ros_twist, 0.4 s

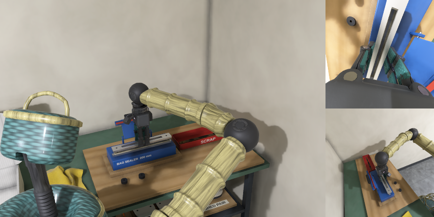R 701 -1 955, 0 1 -100, 77 64 1, 35. Camera -472 -502 1777, 84 28 -47, 30 -95 -3

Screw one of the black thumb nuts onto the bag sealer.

twist: {linear: {x: 0.001, y: -0.001, z: -0.026}, angular: {x: 0.00, y: 0.01, z: -0.01}}
gripper: {position: 0.000}
